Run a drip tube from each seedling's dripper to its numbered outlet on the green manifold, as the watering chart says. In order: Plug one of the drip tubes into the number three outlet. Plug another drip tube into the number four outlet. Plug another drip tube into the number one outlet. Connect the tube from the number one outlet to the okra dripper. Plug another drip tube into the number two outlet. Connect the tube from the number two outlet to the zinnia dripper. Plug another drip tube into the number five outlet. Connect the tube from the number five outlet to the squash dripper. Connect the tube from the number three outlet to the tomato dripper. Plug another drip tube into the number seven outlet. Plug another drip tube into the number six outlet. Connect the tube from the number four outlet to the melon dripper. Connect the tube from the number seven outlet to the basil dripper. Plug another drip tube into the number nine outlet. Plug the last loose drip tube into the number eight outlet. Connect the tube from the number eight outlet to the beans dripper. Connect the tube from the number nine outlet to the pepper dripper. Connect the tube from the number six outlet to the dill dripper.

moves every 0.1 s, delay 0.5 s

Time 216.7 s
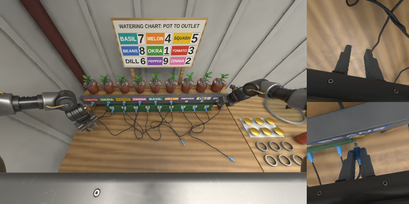C553 R629665368499594535600500502012e639567292 L398669321492599507563500578027e360566290 E500552

R500500503504500500500
R501500505504500500500
R500501507503500500500e498499503
R500501510502500500500
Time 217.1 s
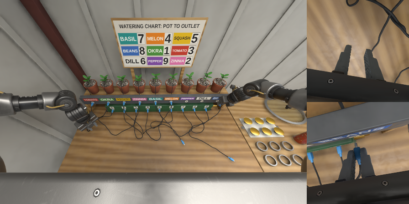C553 R629664368499593536600500502012e640567291 L398669321492599507563500578027e360566290 E500552

R499499513
R499499514
R499499518
R500499521
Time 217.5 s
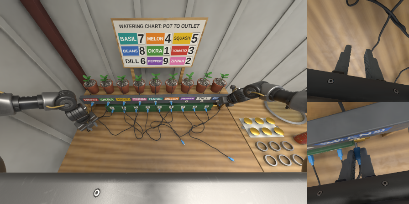C553 R629665370499591541600500502012e640568290 L398669321492599507563500578027e360566290 E500552

R500499522 L500501503
R500500523
R500500523 L500502504
hold
